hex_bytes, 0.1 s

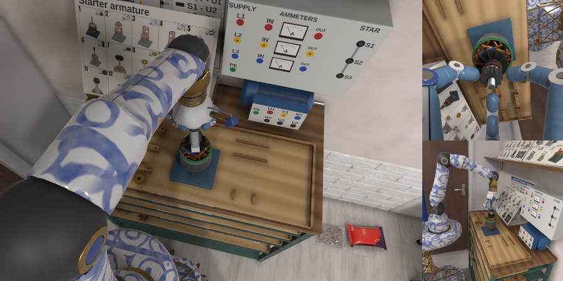R -16 589 344, 3 100 0, -82 3 -57, 40, tips 0 -28 133, 24 14 133, -24 14 133. Base. Camera 797, 4 87 48, 100 -4 0

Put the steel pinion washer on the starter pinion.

79C85C7838008008008958007BB84583081F8407C981F83E800800800
